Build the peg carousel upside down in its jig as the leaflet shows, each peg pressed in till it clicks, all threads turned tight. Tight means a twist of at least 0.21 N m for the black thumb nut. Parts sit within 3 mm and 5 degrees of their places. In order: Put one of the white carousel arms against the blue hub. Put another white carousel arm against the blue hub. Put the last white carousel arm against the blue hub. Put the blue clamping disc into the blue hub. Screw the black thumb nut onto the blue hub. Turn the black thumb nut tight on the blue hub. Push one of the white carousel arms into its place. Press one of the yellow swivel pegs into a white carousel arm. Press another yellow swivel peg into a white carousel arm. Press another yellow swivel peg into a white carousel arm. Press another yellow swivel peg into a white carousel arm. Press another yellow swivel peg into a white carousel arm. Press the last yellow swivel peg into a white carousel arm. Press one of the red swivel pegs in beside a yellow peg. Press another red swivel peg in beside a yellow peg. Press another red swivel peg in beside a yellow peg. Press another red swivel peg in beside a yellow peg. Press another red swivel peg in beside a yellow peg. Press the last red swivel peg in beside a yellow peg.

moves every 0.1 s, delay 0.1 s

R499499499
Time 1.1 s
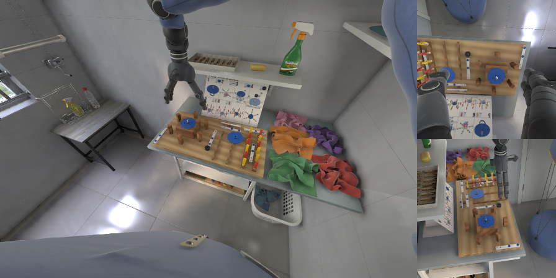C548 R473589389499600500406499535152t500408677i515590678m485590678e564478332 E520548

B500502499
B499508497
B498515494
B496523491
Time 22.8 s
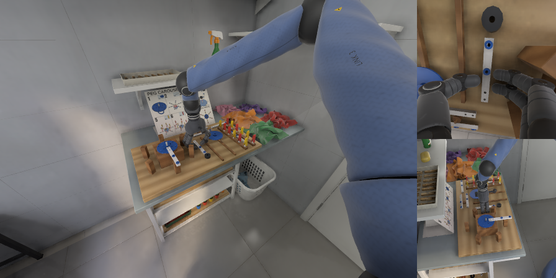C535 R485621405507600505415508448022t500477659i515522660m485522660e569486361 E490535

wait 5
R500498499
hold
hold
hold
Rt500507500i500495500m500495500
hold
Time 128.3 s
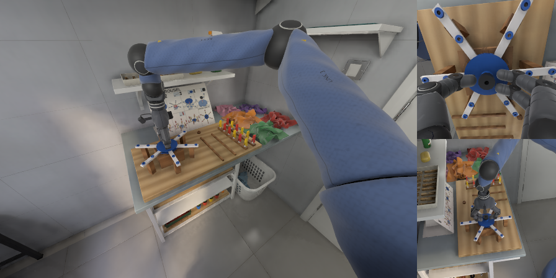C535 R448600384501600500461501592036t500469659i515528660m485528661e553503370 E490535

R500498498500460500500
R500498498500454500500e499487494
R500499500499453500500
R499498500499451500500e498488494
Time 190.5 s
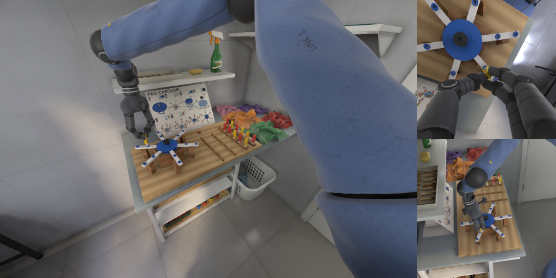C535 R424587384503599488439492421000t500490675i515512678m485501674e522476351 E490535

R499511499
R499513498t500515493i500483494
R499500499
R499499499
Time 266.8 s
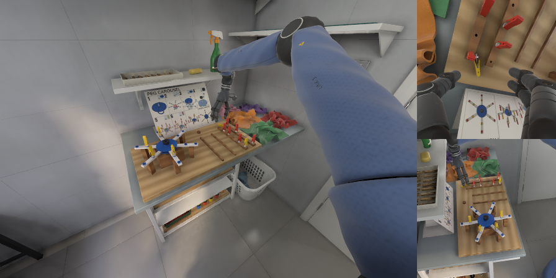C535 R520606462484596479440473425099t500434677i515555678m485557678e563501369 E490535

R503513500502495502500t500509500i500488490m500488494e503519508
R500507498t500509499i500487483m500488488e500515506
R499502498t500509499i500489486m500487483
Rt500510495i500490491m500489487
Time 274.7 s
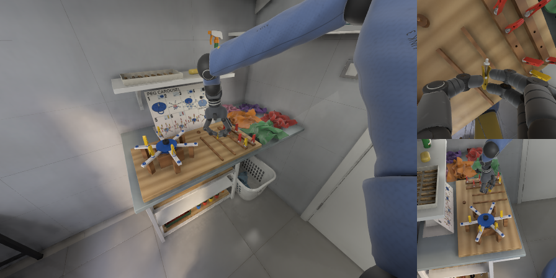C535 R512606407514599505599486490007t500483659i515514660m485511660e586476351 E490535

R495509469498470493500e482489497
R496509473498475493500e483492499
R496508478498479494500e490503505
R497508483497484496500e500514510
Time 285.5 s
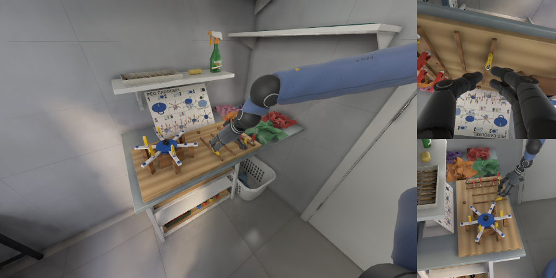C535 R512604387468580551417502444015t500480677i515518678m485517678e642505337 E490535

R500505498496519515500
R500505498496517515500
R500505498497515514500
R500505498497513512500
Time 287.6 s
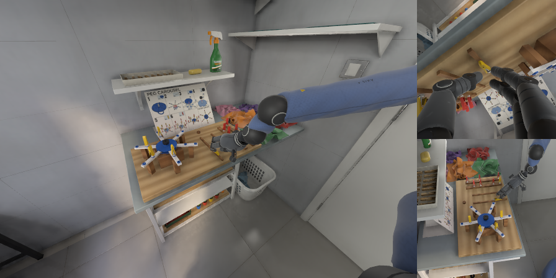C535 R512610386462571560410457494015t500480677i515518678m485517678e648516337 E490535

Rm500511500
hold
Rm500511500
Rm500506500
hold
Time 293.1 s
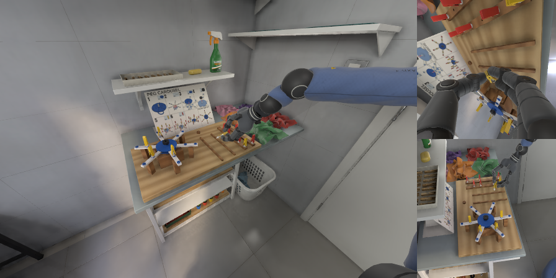C535 R522593399449573545510557419008t500490673i515512676m485530678e664519320 E490535

R509498512520467484500e509509492
R509499512521466485500e507509493
R509499513522466485500e507507493
R510498513522467486500e505506494
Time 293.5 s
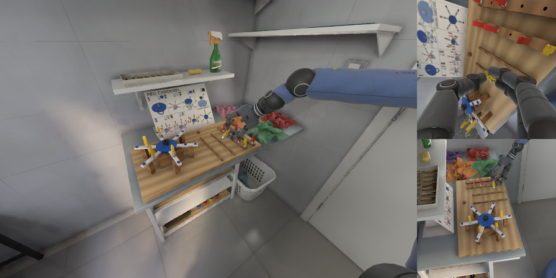C535 R525593405444573540557569455008t500490673i515512676m485530678e667522317 E490535

R510498512521469487500e504505495
R510498512520470488500e504505496
R509499512519472489500e504505497
R509500513518475491500e502504498
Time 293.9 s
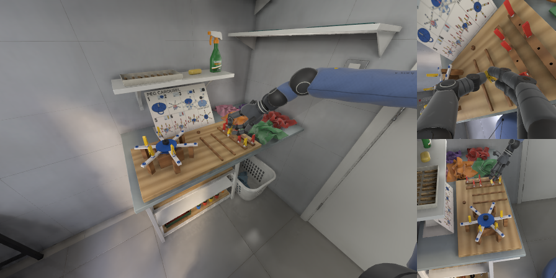C535 R530593410440572536578562507008t500490673i515512676m485530678e668523315 E490535

R509501513517478492500e502503498
R509500512515480493500
R509502511512483494500
R508506510510487495500
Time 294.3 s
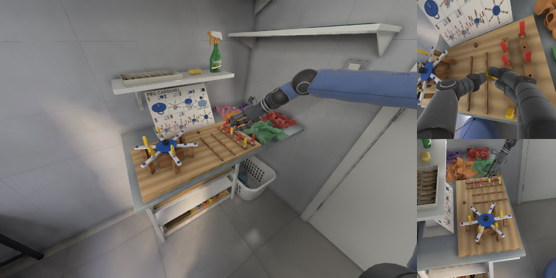C535 R534594416438571533576547544008t500490673i515512676m485530678e669523315 E490535

R506509509508490497500
R505510507506493498500
R504511505504496498500
R502511502502498499500
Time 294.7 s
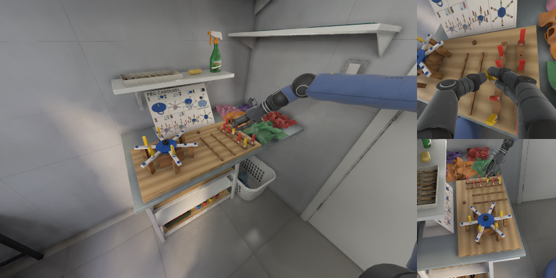C535 R537598420436570532571538559008t500490673i515512676m485530678e669525315 E490535

R501511501
R501509501
R500507500
R499505499
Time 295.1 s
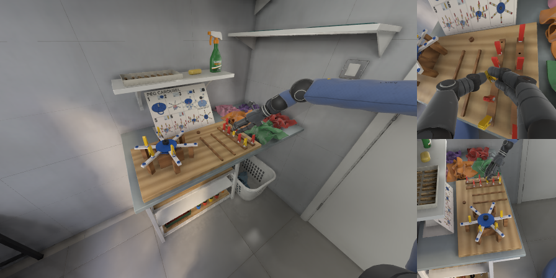C535 R538603421436570532571537560008t500490673i515512676m485530678e669527316 E490535

R499503499
hold
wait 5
R500499499
hold
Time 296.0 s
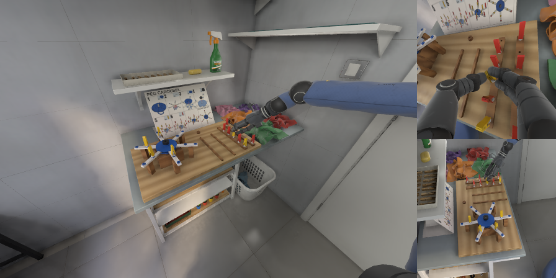C535 R538605421437570532571537560008t500490673i515512676m485530678e669528316 E490535

R500499499
R500500499
R499501499
R499501499e498498501
R499501499e498498501
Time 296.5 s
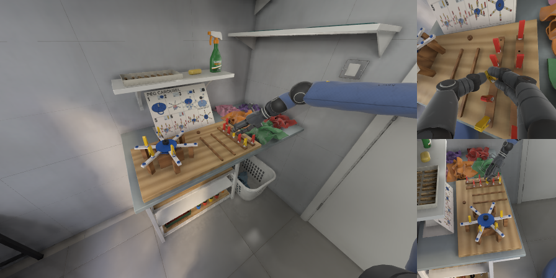C535 R538605421437570532571537560008t500490673i515512676m485530678e669528316 E490535

R499501499e499501501
R499502499
R500502499
R500502499
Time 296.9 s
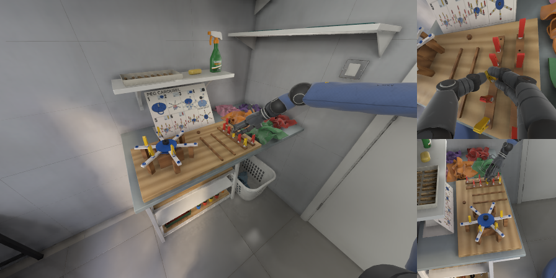C535 R538606421437570532571537560008t500490673i515512676m485530678e668527317 E490535

R499501499
R499500499
R499500499
hold
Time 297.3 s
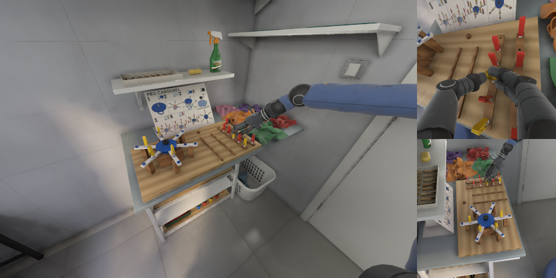C535 R538608421437570532571537560008t500490673i515512676m485530678e668528317 E490535

hold
Rt500491500i500506499
Rt500493498
Rt500493498i500506499
Rt500491500i500506499
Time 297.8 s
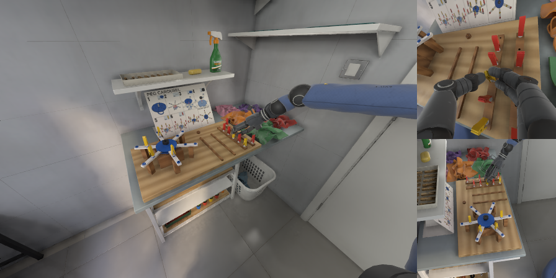C535 R538608421437570532571537560014t500485673i515514674m485530678e668528317 E490535

Rt500488503i500510502
Rt500489504i500512503
Rt500493504i500511504
hold
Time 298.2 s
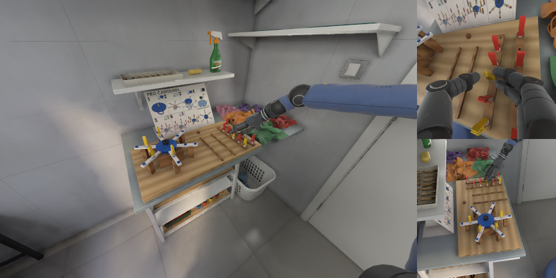C535 R538608421437570532571537560031t500474674i515524676m485530678e668528317 E490535

hold
R500495498
R502491497
R504485496
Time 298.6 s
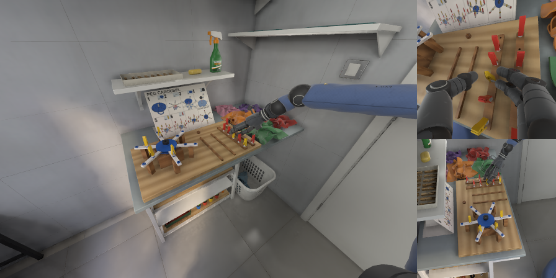C535 R538607421437570532571537560037t500471676i515530678m485530678e668528317 E490535

R506480496
R508475495499501500500
R508474495497502499500
R504477496492507499500t500499500
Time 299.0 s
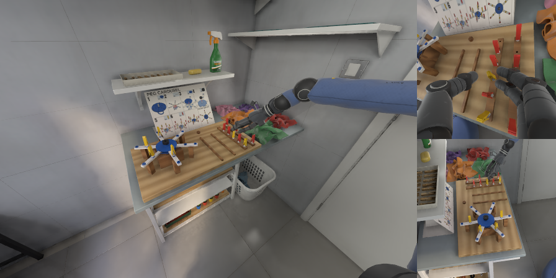C535 R541600420437570532571537559037t500471677i515530678m485530678e671527313 E490535

R499482500486513499500e490482508
R496486502480519498500e482476517
R495487503476525497500e476474523
R494488503473532496500e470468526
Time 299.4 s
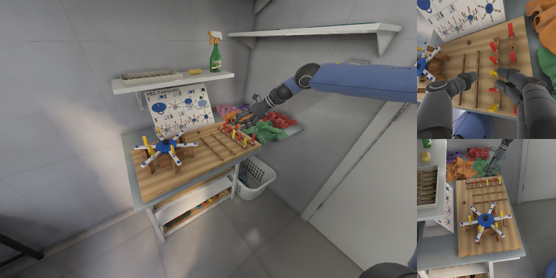C535 R542593419442577529580546538038t500470677i515530678m485530678e667520316 E490535

R493489504472537495500
R492490504472541493500
R492491505473544492500
R492493505476546490500e448468534
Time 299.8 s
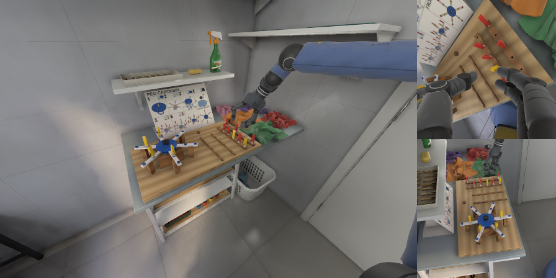C535 R540589421460589520586545475038t500470677i515531678m485530678e653507327 E490535

R492494505478547489500e444470534
R491496505482545488500e444475532
R492499504486542487500e442471526
R494502503490535488500e447473520
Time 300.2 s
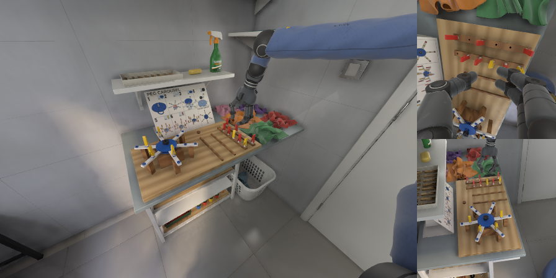C535 R538587423482598509553517417038t500470677i515531678m485530678e632495340 E490535

R495502503493529490500e454477515
R497506502495521492500e464483511
R498508500497514495500e476492508
R499506499499507497500
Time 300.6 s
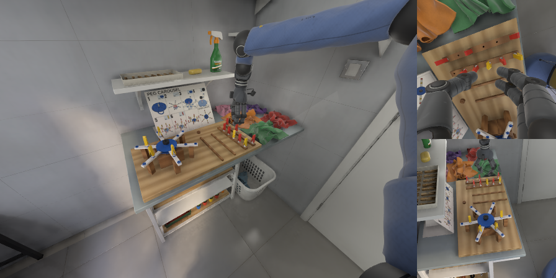C535 R537589424498600501514501401038t500470677i515531678m485530678e614485346 E490535

R499502499
hold
hold
R499499499500503500500t500503500i500497500m500496500
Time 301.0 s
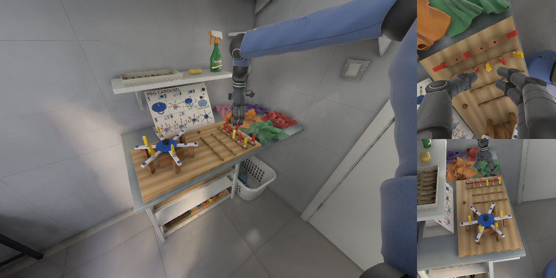C535 R537591424500600500507500400038t500470677i515531678m485530678e611484347 E490535

R499500499500508500500t500512500i500488500m500488500
R499502499499515500500t500511500i500488500m500488500
R499503499499520501500t500502499i500498499m500498499
R499505499499527501500t500510496i500491497m500491497
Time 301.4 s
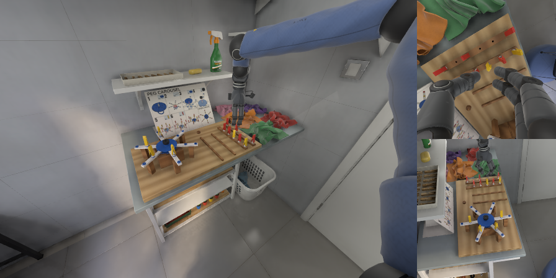C535 R537592424500600499496499400021t500478677i515522678m485522678e611485347 E490535

R500505499499533500500t500503499i500498499m500497499e500505504
R499506499498535500500t500511497i500491498m500490498e495498502
R498505499498535500500t500515494i500487496m500487496e497502503
R499506499498533500500t500517493i500486495m500486495
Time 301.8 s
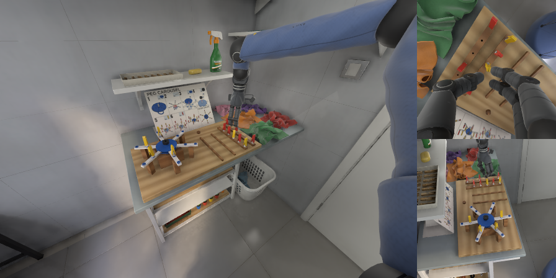C535 R536595424498600497453497412010t500484674i515517676m485516677e611487348 E490535

R501505499498530499500t500495503i500504502m500503502
R500504499498526499500t500486506i500509504m500510504
R498503499499522500500i500509504e501509505
R498503498499518500500e499501501
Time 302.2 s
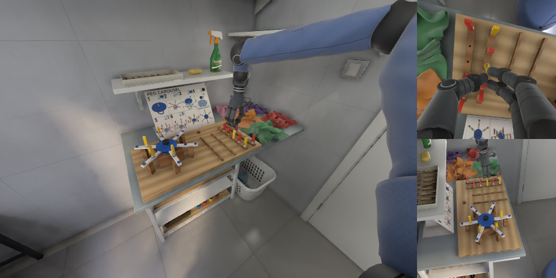C535 R537598424497600495419495441002t500488674i515513676m485512676e613491350 E490535

R500501498499514499500t500498501e495494499
R499500499499509499500
R499500499500506500500
hold
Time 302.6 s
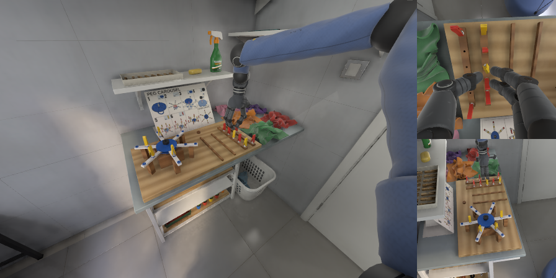C535 R536599424497600494409495460013t500481676i515517678m485517678e611490350 E490535

hold
R499498499500500500500
hold
hold
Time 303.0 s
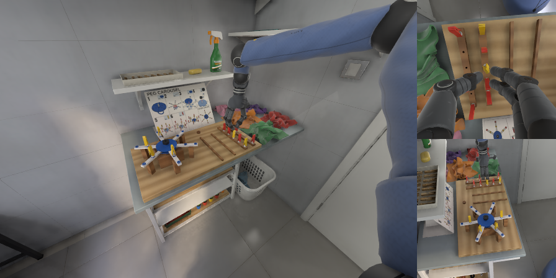C535 R536599424496600494408494462013t500481676i515517678m485517678e612491350 E490535

hold
R499502499500498500500
R499506499500497500500
R499509499e498504504
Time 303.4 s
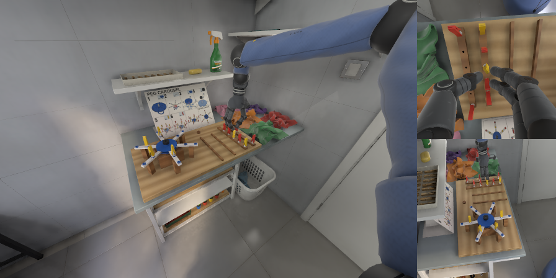C535 R536600424496600494408494461013t500481676i515517678m485517678e612491350 E490535

R499510499
R499509499
R500508499
R500504499
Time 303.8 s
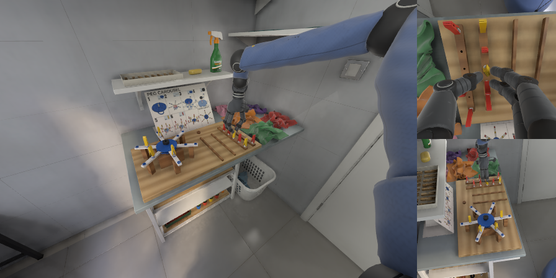C535 R536605425497600494409494460013t500481676i515517678m485517678e612492351 E490535

R499501499
hold
R499499499
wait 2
Rt500504500i500497500m500496500
Rt500505500i500496500
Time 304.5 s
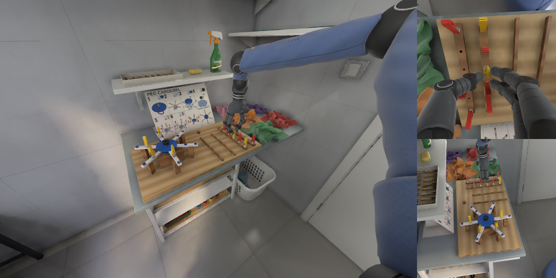C535 R536606425496600494409494460013t500481676i515517678m485517678e612493352 E490535

Rt500505500i500496500m500495500
Rt500505500i500496500m500495500
Rt500505500i500496500m500495500
Rt500499500i500501500m500495500
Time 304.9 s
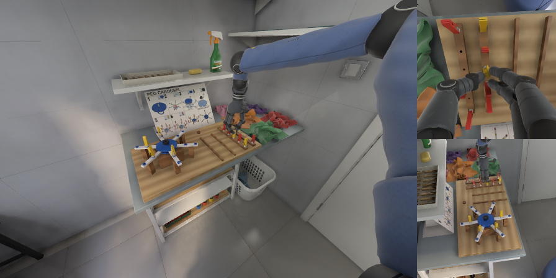C535 R536606425496600494409494460003t500487677i515514678m485512678e612493352 E490535

R499498499t500501500i500499500m500499500
Rt500508496i500493497m500496498
Rt500516493i500488495m500492495
R499497498t500519490i500484493m500488494
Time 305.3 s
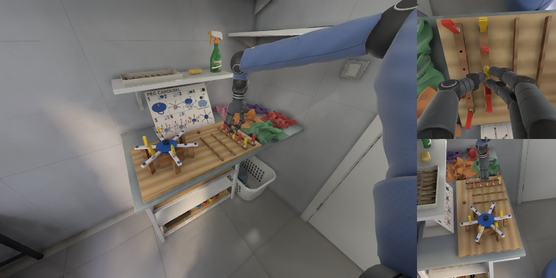C535 R536606425496600494409494460001t500488677i515514678m485509678e612493352 E490535

R498492498t500517492i500483493
R494486496500499500500
R483481490500496500500t500515493
R471478483499493500500e483487500
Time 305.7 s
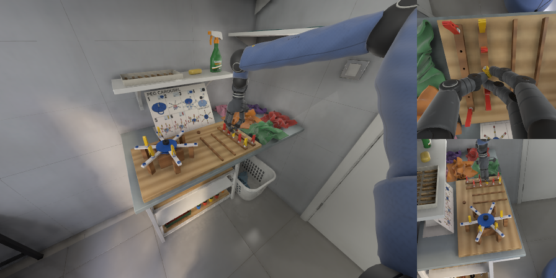C535 R535604424496600494409494459000t500491675i515514678m485503674e612492351 E490535

R457477476499491500500i500482493e475484502
R448479470499489500500e470485504
R444480468499487500500e468486505
R443480468498487500500e465487506
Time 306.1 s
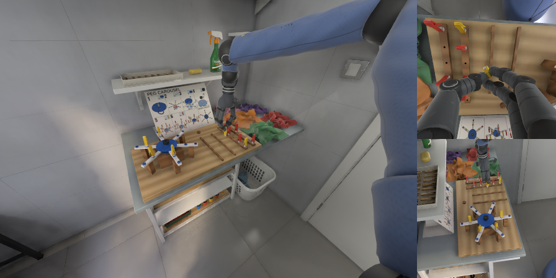C535 R519595415497600493415494448000t500491675i515514678m485503674e603485351 E490535

R443480468498487501500e464488505
R443481468498487501500e464488504
R446482469498488501500e461481498
R450484472498490501500e460476493
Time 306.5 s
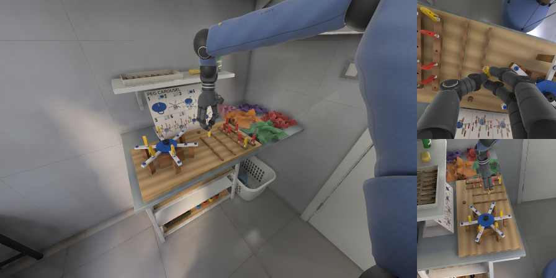C535 R496587402499600490426493433000t500491675i515514678m485503674e588478352 E490535

R456489475498491501500e466484496
R463494479498492501500i500481492e474495501
R471500483499493501500
R477503487499495501500
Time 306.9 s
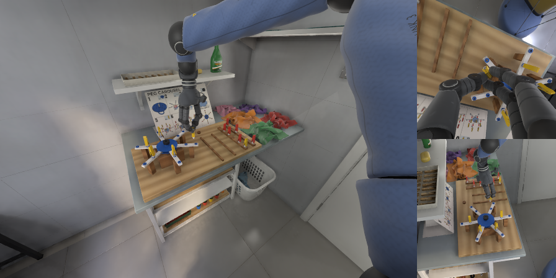C535 R477583392500599488436490424000t500491675i515514678m485503674e573471351 E490535

R484504491499497501500
R490504494500498501500
hold
hold
